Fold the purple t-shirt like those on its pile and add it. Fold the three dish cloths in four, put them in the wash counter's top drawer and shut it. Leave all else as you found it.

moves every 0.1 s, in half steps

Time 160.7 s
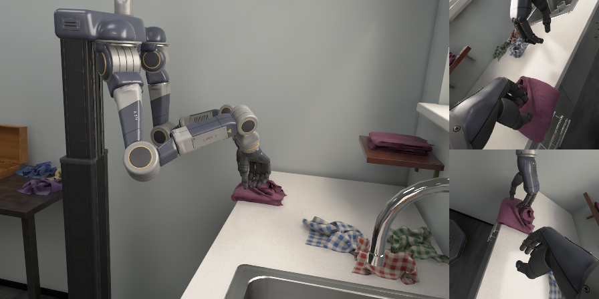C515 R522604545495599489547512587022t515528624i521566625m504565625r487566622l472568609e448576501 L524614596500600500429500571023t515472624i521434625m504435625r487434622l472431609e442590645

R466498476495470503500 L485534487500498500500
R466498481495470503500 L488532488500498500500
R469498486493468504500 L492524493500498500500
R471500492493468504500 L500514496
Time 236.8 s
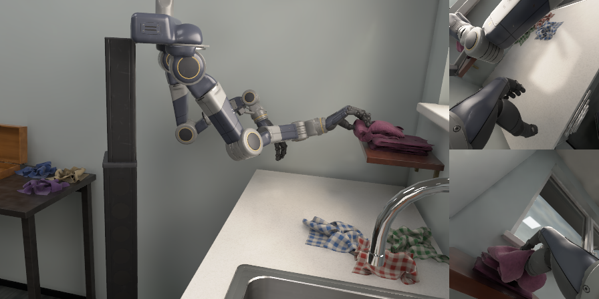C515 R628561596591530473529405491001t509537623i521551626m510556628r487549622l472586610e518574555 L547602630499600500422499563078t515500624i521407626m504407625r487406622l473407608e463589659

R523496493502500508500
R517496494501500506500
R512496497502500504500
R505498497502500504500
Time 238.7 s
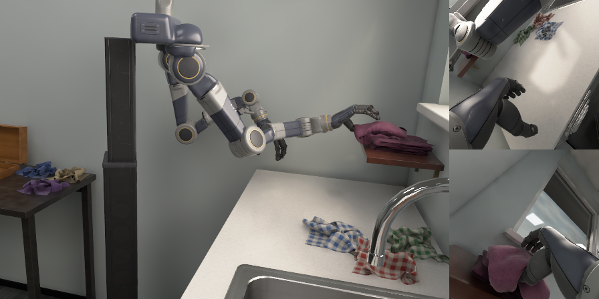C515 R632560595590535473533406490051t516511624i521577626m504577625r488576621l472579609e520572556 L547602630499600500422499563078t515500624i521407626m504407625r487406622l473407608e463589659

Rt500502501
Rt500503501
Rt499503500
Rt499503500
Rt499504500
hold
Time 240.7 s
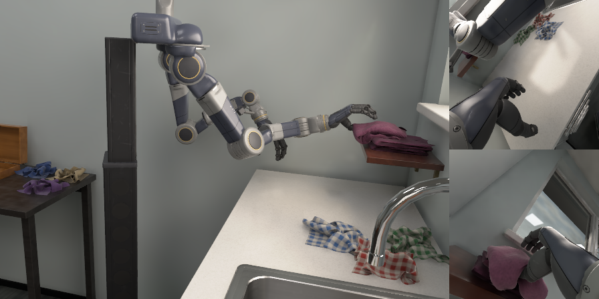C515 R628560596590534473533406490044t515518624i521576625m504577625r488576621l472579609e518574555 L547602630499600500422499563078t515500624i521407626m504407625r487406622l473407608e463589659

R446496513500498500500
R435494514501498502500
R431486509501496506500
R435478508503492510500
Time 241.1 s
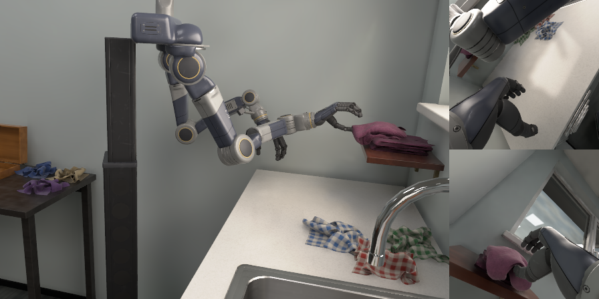C515 R615559599590536475535407491044t515518624i521576625m504577625r488576621l472579609e510580554 L547602630499600500422499563078t515500624i521407626m504407625r487406622l473407608e463589659

R459470498503488516500
R485462492504486522500
R498452487505486524500
R500444487503484525500
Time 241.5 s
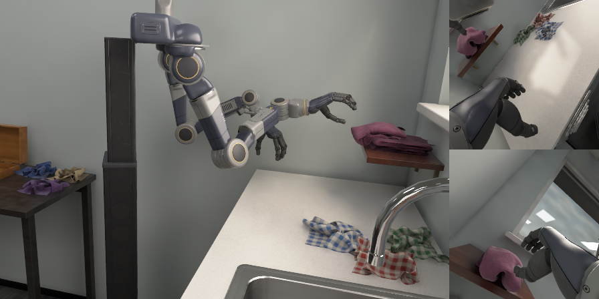C515 R610551598585551485550414492044t515518624i521576625m504577625r488576621l472579609e507582552 L547602630499600500422499563078t515500624i521407626m504407625r487406622l473407608e463589659

R501442484503484525500
R504444485503484525500
R512450483501484524500
R521456479501482524500
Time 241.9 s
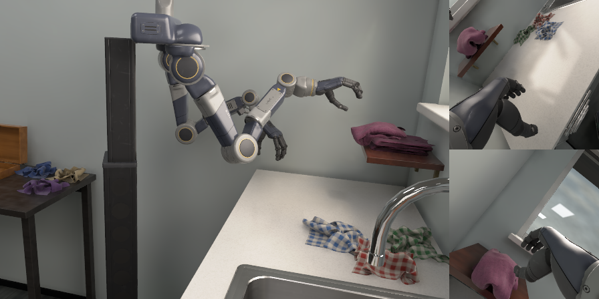C515 R612540595575566496566425497044t515518624i521576625m504577625r488576621l472579609e515576552 L547602630499600500422499563078t515500624i521407626m504407625r487406622l473407608e463589659

R536462473501484524500
R549466472500484522500
R551472473499486521500
R546476475500488518500
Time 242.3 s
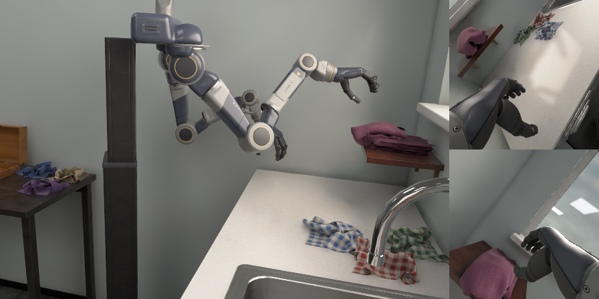C515 R621533589563578503578437506044t515518624i521576625m504577625r488576621l472579609e527566549 L547602630499600500422499563078t515500624i521407626m504407625r487406622l473407608e463589659

R531484482501492511500
R516490488501496506500
R506494495
hold
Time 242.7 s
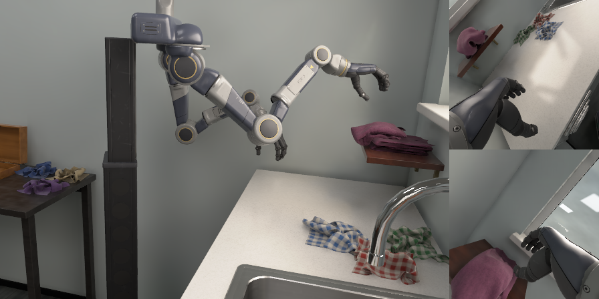C515 R626531586557582506581443509044t515518624i521576625m504577625r488576621l472579609e532560548 L547602630499600500422499563078t515500624i521407626m504407625r487406622l473407608e463589659

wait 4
R496498502
hold
R496498502
hold
hold
Rt505502500i500504500
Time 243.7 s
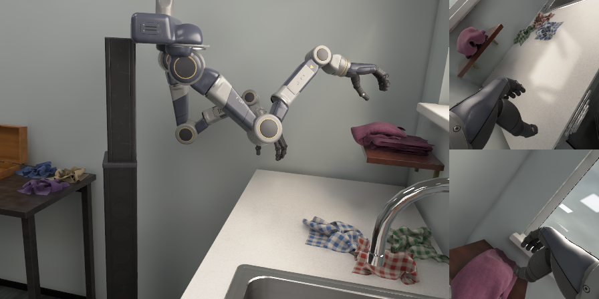C515 R626531587557582506581442509044t515518624i521576625m504577625r488576621l472579609e532560548 L547602630499600500422499563078t515500624i521407626m504407625r487406622l473407608e463589659

Rt530517498i501520499m500512503r500505501l500501500
Rt549538485i503542491m500539501r499520501l497509499
Rt546557468i505556476m500558489r497540495l493524493
Rt518564456i505544474m501558476r496555481l490534484
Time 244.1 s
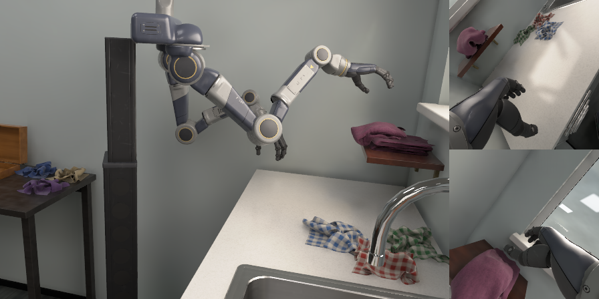C515 R626531587557582506581442509050t565553611i524619616m503616626r486599622l469590607e532560548 L547602630499600500422499563078t515500624i521407626m504407625r487406622l473407608e463589659

Rt488553462i502520485m501536478l491533478
Rt488527479i501508492r498520487l495519484
Rt489511493i500504496m500506494r499509491l498508492
Rt495502500r499507493l499503497
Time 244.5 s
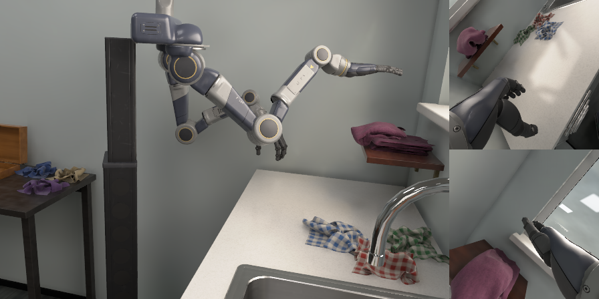C515 R626531587557582506581442509030t560603574i527643598m504652604r483640603l460621587e532560548 L547602630499600500422499563078t515500624i521407626m504407625r487406622l473407608e463589659

R497504504499500503500i500501499
R496512506501502506500
R499526512499506512500
R499544516499510521500t501500500
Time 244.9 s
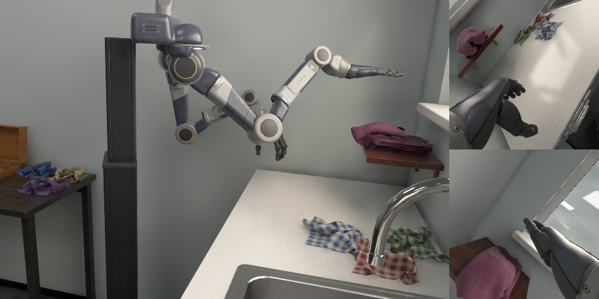C515 R626535588553584505584447507030t555604575i526644597m504654602r482645598l460623585e532560549 L547602630499600500422499563078t515500624i521407626m504407625r487406622l473407608e463589659

R499554521501512524500t501500500
R499558521500514527500
R501560515500514527500t499501500e510484520
R501560511499514525500t501500500e510484515
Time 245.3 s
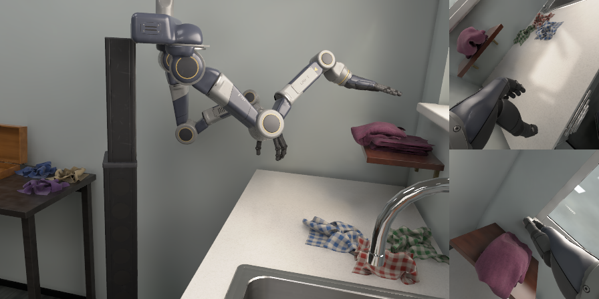C515 R626548592536593500593464499030t557604575i526644597m504654602r482645598l460623585e534557554 L547602630499600500422499563078t515500624i521407626m504407625r487406622l473407608e463589659

R500562509499510521500
R499560507500504513500
R500562504500500509500t499501500
R500562504502500508500
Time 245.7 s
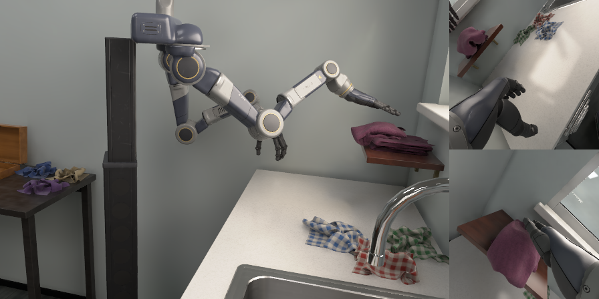C515 R627562593524597498597476494031t557603574i526644597m504654602r482645598l460623585e533558556 L547602630499600500422499563078t515500624i521407626m504407625r487406622l473407608e463589659

R499552503501500506500
R498534501
R497520499501500502500
Rt499500500
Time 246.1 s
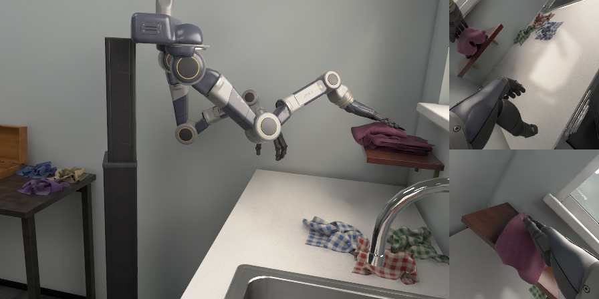C515 R627571594521598499598479494031t557603574i526644597m504654602r482645598l460623585e531561556 L547602630499600500422499563078t515500624i521407626m504407625r487406622l473407608e463589659

Rt498501500
Rt499500500
Rt499501500
hold
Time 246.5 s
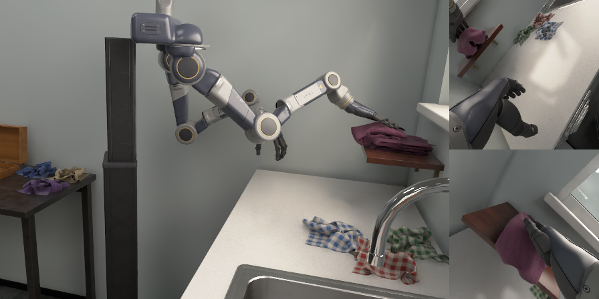C515 R627571594521598499598479494030t556604574i526644597m504654602r482645598l460623585e531561556 L547602630499600500422499563078t515500624i521407626m504407625r487406622l473407608e463589659

hold
hold
R497496499t499500500
hold
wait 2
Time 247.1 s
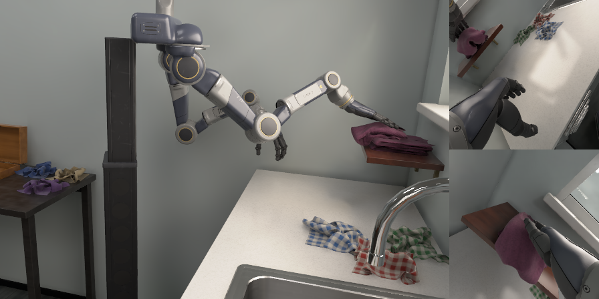C515 R627571594521598499598479494030t555604574i526644597m504654602r482645598l460623585e531561556 L547602630499600500422499563078t515500624i521407626m504407625r487406622l473407608e463589659

R497500499
R498502501
R498504501
R497504499
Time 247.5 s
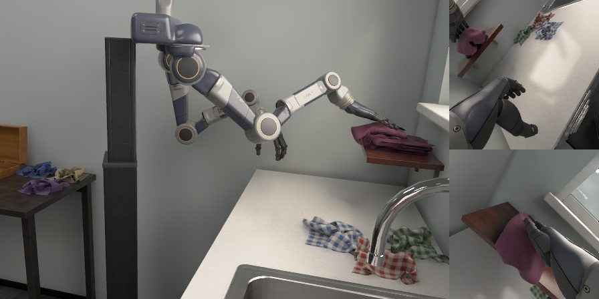C515 R627571594521598499598479494030t555604574i526644597m504654602r482645598l460623585e531561556 L547602630499600500422499563078t515500624i521407626m504407625r487406622l473407608e463589659

R497504499
R497502499
R496504500
R496504500
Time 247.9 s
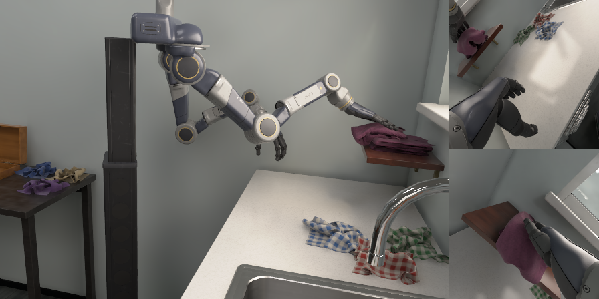C515 R627572594521598499598479494030t555604574i526644597m504654602r482645598l460623585e531561556 L547602630499600500422499563078t515500624i521407626m504407625r487406622l473407608e463589659

R497504499
R498504501
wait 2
R497500499
hold
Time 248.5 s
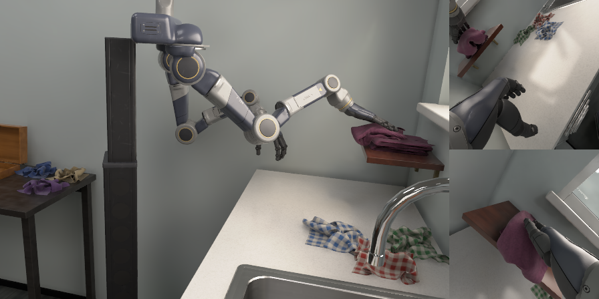C515 R627573594521598499598479494030t555604574i527644597m504654602r482645598l460623585e530562556 L547602630499600500422499563078t515500624i521407626m504407625r487406622l473407608e463589659

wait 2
R497500499
hold
R497502499
hold
R497502499
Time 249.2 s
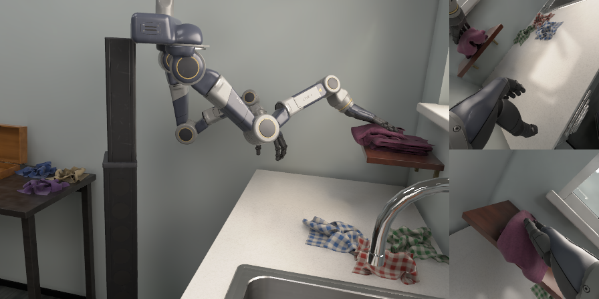C515 R627574594521598499598479494030t555604574i527644597m504654602r482645598l460623585e530562556 L547602630499600500422499563078t515500624i521407626m504407625r487406622l473407608e463589659

hold
R498502501
hold
Ri500499500r500499500
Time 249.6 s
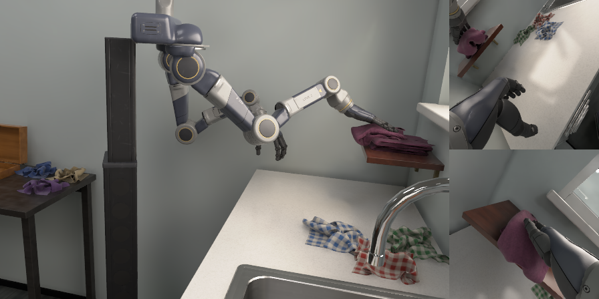C515 R627574594521598499598479494030t555604574i527644597m504654602r482645597l460623585e530562556 L547602630499600500422499563078t515500624i521407626m504407625r487406622l473407608e463589659

R497502499
hold
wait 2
Rm500499500
hold
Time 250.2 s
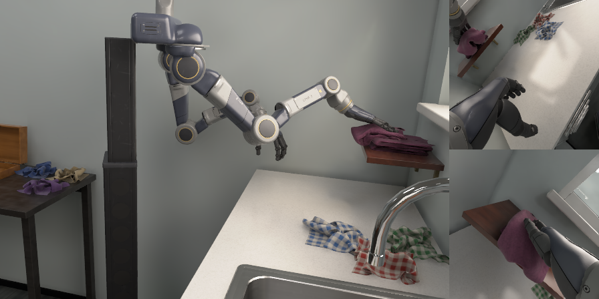C515 R627575594521598499598479494029t555604574i527643596m504653602r482645597l460623585e530562556 L547602630499600500422499563078t515500624i521407626m504407625r487406622l473407608e463589659

R497502499i501500500
hold
hold
R496502500i500500501r500500501
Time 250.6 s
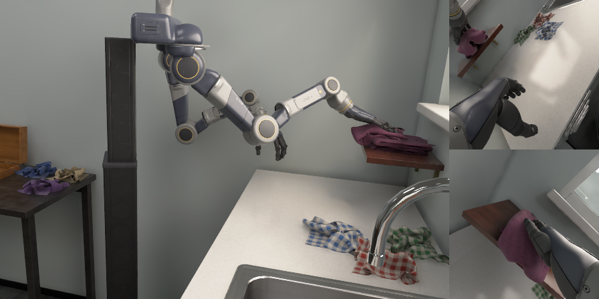C515 R627575594521598499598479494029t555604574i527643596m504653602r482645597l460623585e530562556 L547602630499600500422499563078t515500624i521407626m504407625r487406622l473407608e463589659

hold
R498502501
Ri499499501
R497502499
R497502499
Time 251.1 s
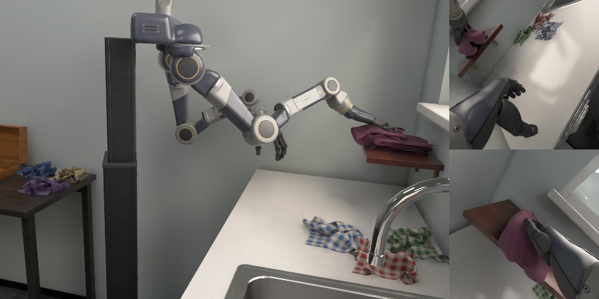C515 R627575594521598499598479494030t555604574i527644596m504653602r482645597l460623585e529563556 L547602630499600500422499563078t515500624i521407626m504407625r487406622l473407608e463589659

Rr500499501
Ri500499501
Rr500498502
Rl501500499
hold
R497502499i499499502r501499501
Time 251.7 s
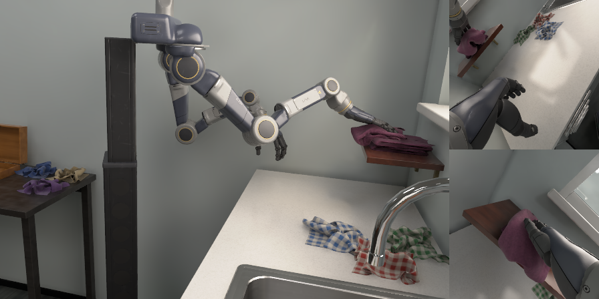C515 R627576594521598499598479494030t555604574i527644596m504653602r482645598l461623584e529563556 L547602630499600500422499563078t515500624i521407626m504407625r487406622l473407608e463589659

Rl499500500
R497502499l500500501
R497504499i500499500
Ri500500499l500499501
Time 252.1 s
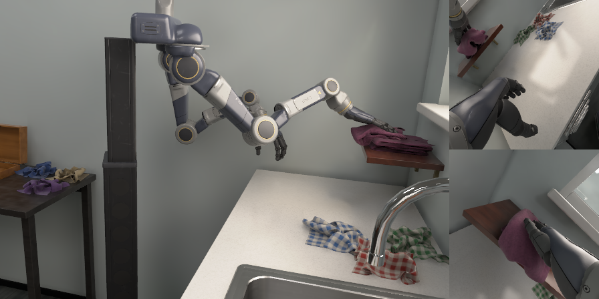C515 R627576594521598499597479494030t555604574i527644596m504653602r483645597l460624585e529563556 L547602630499600500422499563078t515500624i521407626m504407625r487406622l473407608e463589659

Ri500499500
Ri500498502
Rm500500501
hold
Rm500500501r500499502
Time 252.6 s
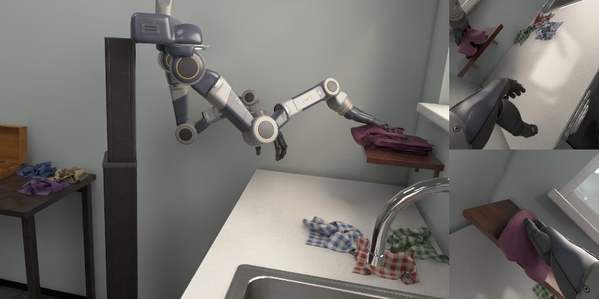C515 R627576594521598499597478494030t555604574i527644596m504654602r483645597l460623585e529563556 L547602630499600500422499563078t515500624i521407626m504407625r487406622l473407608e463589659

Ri500498502
hold
Rr500499500
Ri500499502m501500500r499500499
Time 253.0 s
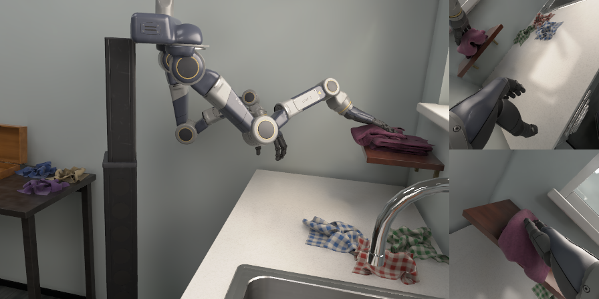C515 R627576594522598499597478494030t555604574i527643597m504654602r483645598l460623585e529563556 L547602630499600500422499563078t515500624i521407626m504407625r487406622l473407608e463589659

R497504499r500499501l500499501
hold
Rr500498502
Ri500498502m500499500
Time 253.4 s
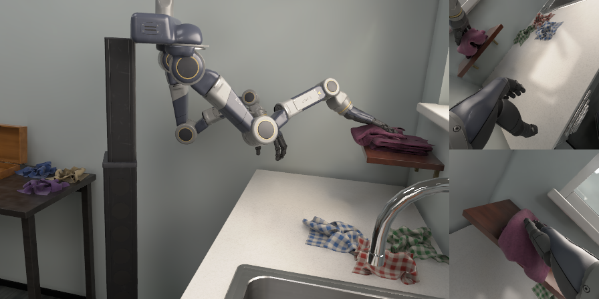C515 R627576594522598499597478494030t555604574i527644597m505654601r482645597l460622585e529563556 L547602630499600500422499563078t515500624i521407626m504407625r487406622l473407608e463589659

hold
hold
Rm499499500l499500500
hold
Rm500500501
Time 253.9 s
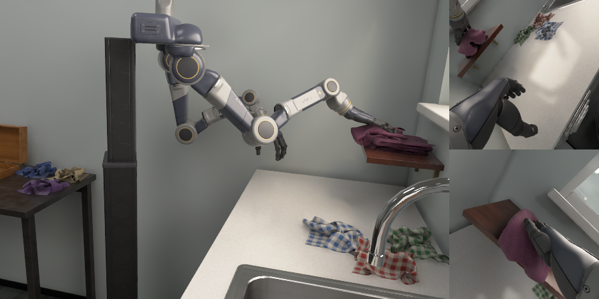C515 R627576594522598499597478494029t555604574i527643597m504653601r482645597l460623585e529563556 L547602630499600500422499563078t515500624i521407626m504407625r487406622l473407608e463589659

R500502500m500499502r500498502
R502502499m500500501
R505502497r500499502
R509504496l501500500
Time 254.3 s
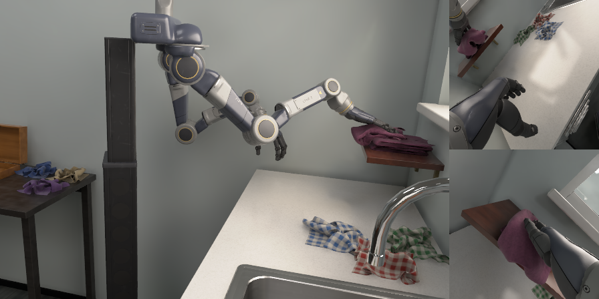C515 R628576593522598499597478494029t555604574i527643597m504654602r482645598l459623585e530563556 L547602630499600500422499563078t515500624i521407626m504407625r487406622l473407608e463589659

R512504497
R512502497
R512502497i500499501
R511502495
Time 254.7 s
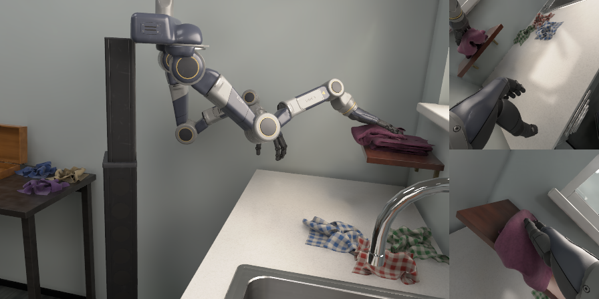C515 R631576593521598499598479494029t555604574i527643597m504653602r482644599l460623585e531561556 L547602630499600500422499563078t515500624i521407626m504407625r487406622l473407608e463589659

R509502496r499500500
R512502497r500500499
R512502497i500500501
R510500497
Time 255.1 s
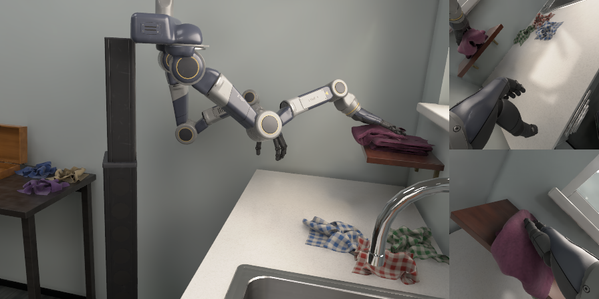C515 R633577592521598499598479494030t555604574i527644597m504653602r482644598l460623585e532559557 L547602630499600500422499563078t515500624i521407626m504407625r487406622l473407608e463589659

R509502496r500501499
R507502496i499500500
R505502497i500501499
hold
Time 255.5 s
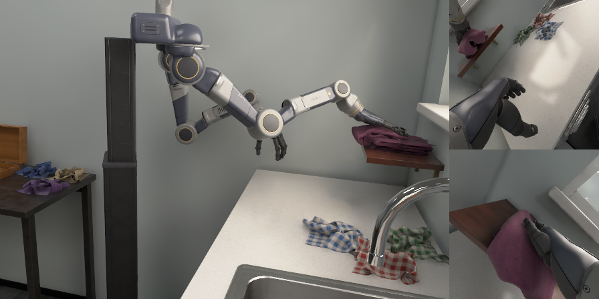C515 R635577592521598499598479494030t555604574i526645596m504654602r482645597l460623585e533558557 L547602630499600500422499563078t515500624i521407626m504407625r487406622l473407608e463589659

Rl499500500
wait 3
Rm500499501
Ri500499500
hold
Ri500499501l501500501
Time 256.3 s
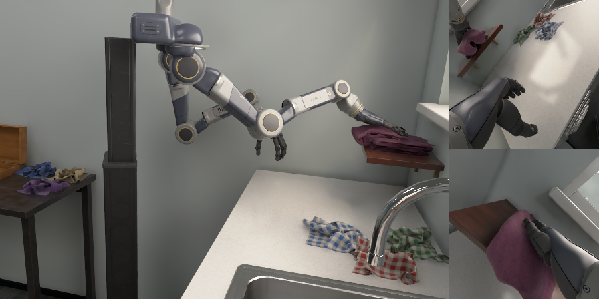C515 R635577592521598499598479494030t555604574i527644596m505654602r482645597l460623585e533558557 L547602630499600500422499563078t515500624i521407626m504407625r487406622l473407608e463589659

Ri500499501
hold
Rl500501499
hold
R497494499t501500501l499501498
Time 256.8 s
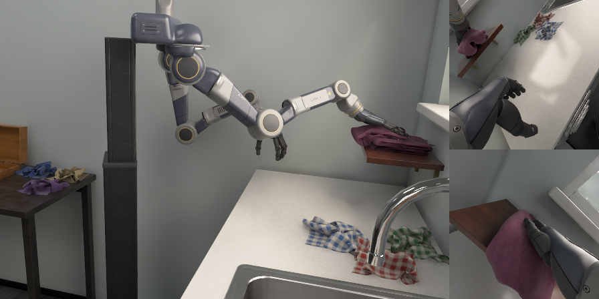C515 R635577592521598499598479494030t555604574i527643596m505654602r482645597l460624584e533558557 L547602630499600500422499563078t515500624i521407626m504407625r487406622l473407608e463589659

R497486499
R494474501
R487464502l500501499
R478466506l500501499
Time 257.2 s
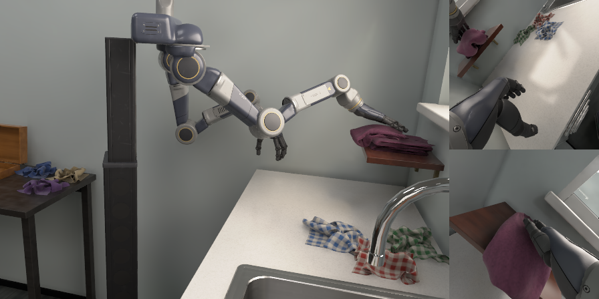C515 R634572592521598499598479494030t556604575i527643597m504653602r482645597l460623586e534557557 L547602630499600500422499563078t515500624i521407626m504407625r487406622l473407608e463589659

R468478507t499500500
R460490509l500501498
R458496509
R466506508
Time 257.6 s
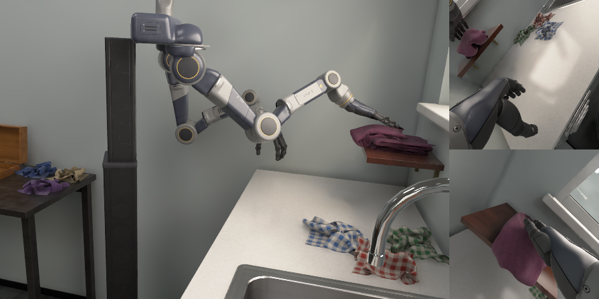C515 R626570594521598499598479494030t555604575i527643597m504653602r482645597l460622586e531561557 L547602630499600500422499563078t515500624i521407626m504407625r487406622l473407608e463589659

R478522504l500501499
R487530502
R494526501
R496518500l499501498
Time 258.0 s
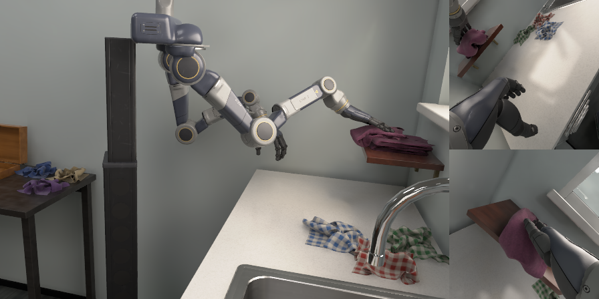C515 R624575594521598499598479494030t555604575i527643596m504654602r482645596l460623585e528564556 L547602630499600500422499563078t515500624i521407626m504407625r487406622l473407608e463589659

R496510500
Rr500499501
Rr500499502l500501499
Rl500502497
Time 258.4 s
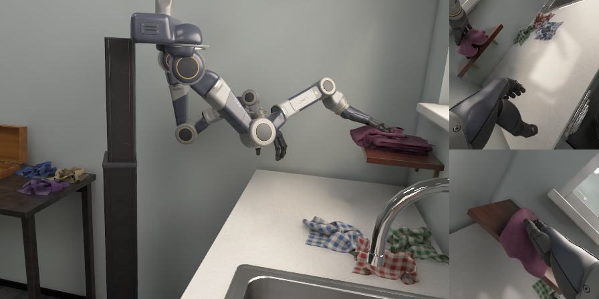C515 R624576594522598499597478494030t555604575i526644596m504654601r482646596l460623586e528565556 L547602630499600500422499563078t515500624i521407626m504407625r487406622l473407608e463589659

Rr500498502
R497506499l500502497
R497510499i501500501r500498502l500501497
Rl499501497
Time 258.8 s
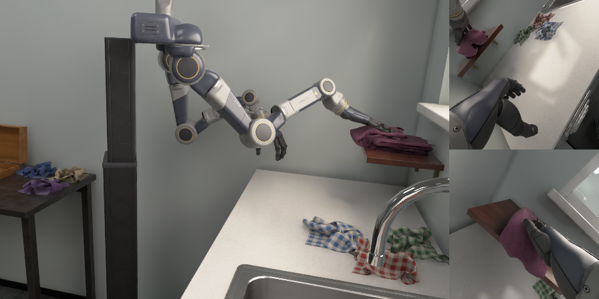C515 R624576594522598499597478494031t555604575i527645596m504654601r482646596l461623586e527565556 L547602630499600500422499563078t515500624i521407626m504407625r487406622l473407608e463589659

R496510500m500498502l499501496
Rm500498503l499502495
R498510501l499503494
R497510499m500497504r501497503l500500499
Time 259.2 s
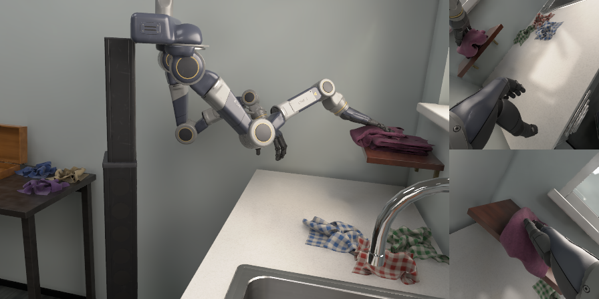C515 R624576594523597499597477494031t555604575i527645596m504655600r482646596l459625580e527565556 L547602630499600500422499563078t515500624i521407626m504407625r487406622l473407608e463589659

R497512499r501497504l500499503
Rm501496504l501498505
Rr500496504l500499503
R497512499m500496504l500498502
